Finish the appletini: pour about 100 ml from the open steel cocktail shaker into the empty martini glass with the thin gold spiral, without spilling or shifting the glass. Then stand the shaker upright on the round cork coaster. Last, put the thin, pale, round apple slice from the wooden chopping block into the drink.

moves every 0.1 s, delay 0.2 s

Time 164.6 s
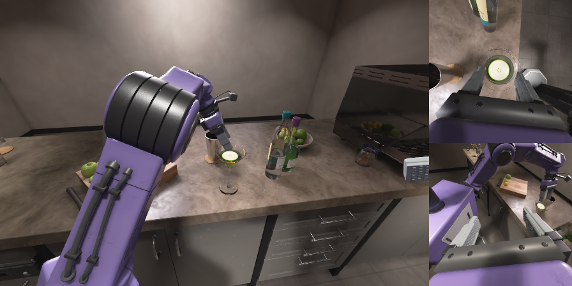C532 R544533270422546541529469591094e620558188 L509580381547588502504500400068e481521296

L471480499
L480487499
L490493500
L496497500
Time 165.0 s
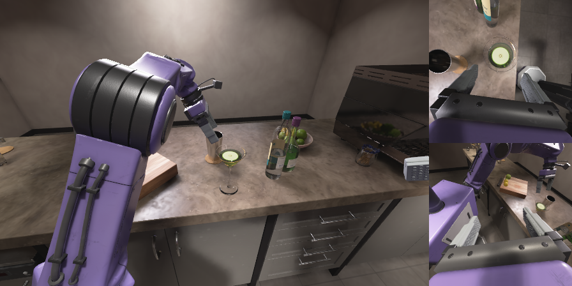C532 R544533270422546541529469591094e620558188 L498571380547588502504500400094e474518295

hold
hold
hold
hold
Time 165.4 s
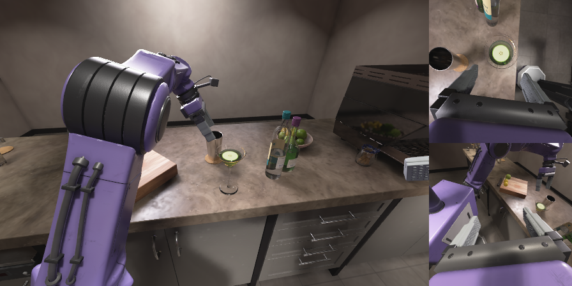C532 R544533270422546541529469591094e620557188 L496570380547588502504500400094e473517295

hold
hold
hold
hold
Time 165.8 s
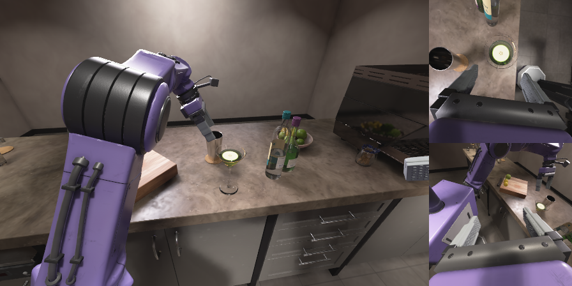C532 R544533270422546541529469591094e620558188 L496570380547588502504500400094e473517295

hold
hold
hold
hold
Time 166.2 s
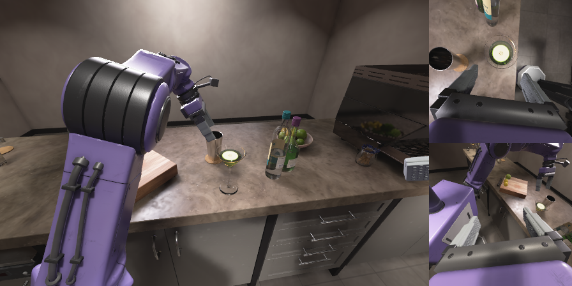C532 R544533270422546541529469591094e620558188 L496570380547588502504500400094e473518295

hold
hold
hold
hold
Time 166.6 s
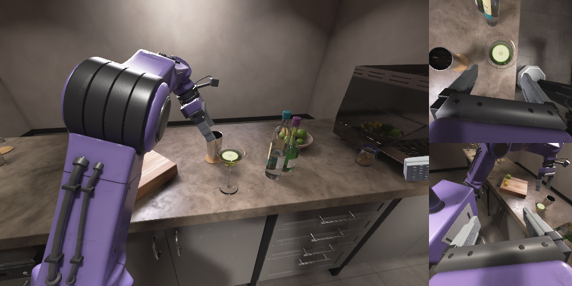C532 R544533270422546541529469591094e620558188 L496570380547588502504500400094e473518295

hold
hold
hold
hold
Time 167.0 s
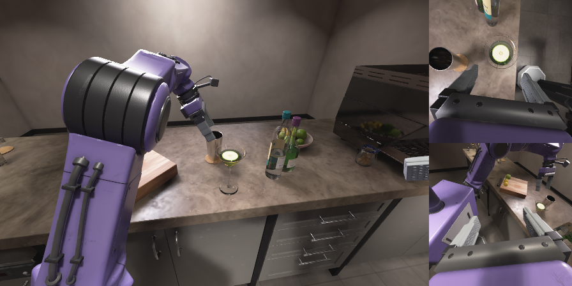C532 R544533270422546541529469591094e620558188 L496570380547588502504500400094e473518295

done
